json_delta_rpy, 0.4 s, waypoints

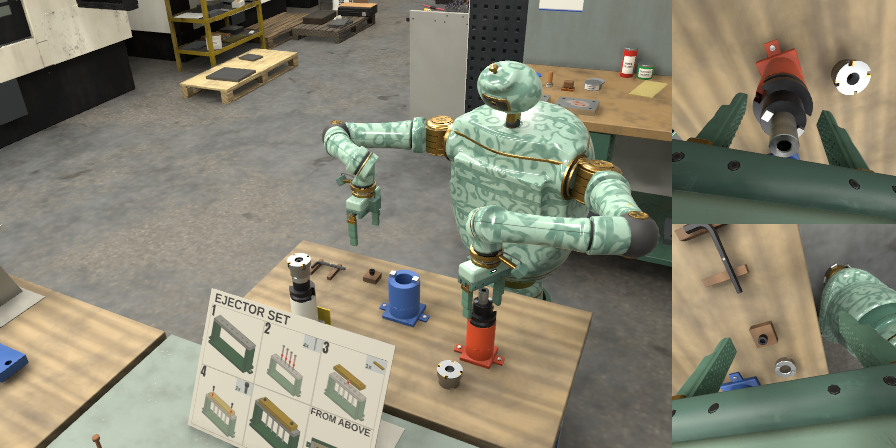R 433 -233 120, 0 0 -100, -97 -24 0, 110. L 523 217 149, 2 1 -100, 97 -24 2, 75. Base. Camera 1471 814 1035, -57 -64 -52, -72 69 -6

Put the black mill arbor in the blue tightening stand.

{"right": {"position": {"x": -0.1, "y": 0.0, "z": 0.0}}, "left": {"position": {"x": -0.7, "y": 0.3, "z": -0.2}, "grip": 0.14}, "base": {"forward": -0.1, "left": 0.0, "turn_left": 0.0}}
